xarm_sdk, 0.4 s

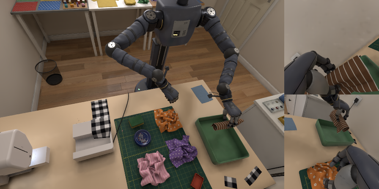R 529 -191 926, -3 12 -99, 73 69 6, 18, tips 15 23 124, 15 70 125, 7 43 74, -10 40 66, -22 40 60. L 782 90 918, 52 -1 -85, -85 8 -52, 24, tips 15 -22 125, 25 -60 126, 6 -60 126, -10 -41 59, -22 -41 53. Base. Camera 954 -574 1677, -54 23 -81, 28 96 8
right.set_servo_cartesian([528.5, -190.7, 926.4, 176.5, -6.5, 133.7])
right.set_gripper_position(164)
right.move_thumb(15.0, 23.4, 124.3)
right.move_index(15.2, 70.4, 125.3)
right.move_middle(6.6, 43.5, 73.9)
right.move_ring(-9.8, 40.4, 65.9)
right.move_little(-21.6, 39.6, 59.7)
left.set_servo_cartesian([782.2, 90.1, 918.4, -148.5, 2.0, -94.2])
left.set_gripper_position(208)
left.move_thumb(14.9, -21.8, 124.9)
left.move_index(24.7, -60.3, 126.2)
left.move_middle(6.2, -60.4, 126.3)
left.move_ring(-9.7, -41.5, 59.3)
left.move_little(-21.8, -40.8, 53.4)
base.move(0.0, 0.0, 0.0)

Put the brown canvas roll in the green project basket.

right.set_servo_cartesian([535.2, -191.0, 932.9, 176.4, -6.5, 133.6])
right.set_gripper_position(161)
right.move_thumb(15.0, 22.9, 124.1)
right.move_index(15.1, 70.7, 125.4)
right.move_middle(6.6, 43.6, 74.1)
right.move_ring(-9.8, 40.4, 66.0)
right.move_little(-21.4, 39.6, 59.8)
left.set_servo_cartesian([814.5, 93.9, 914.7, -147.8, 2.0, -94.1])
left.set_gripper_position(75)
left.move_thumb(15.9, -34.3, 122.5)
left.move_index(23.6, -54.6, 124.6)
left.move_middle(5.8, -55.4, 124.2)
left.move_ring(-9.8, -41.6, 59.4)
left.move_little(-21.6, -40.8, 53.3)
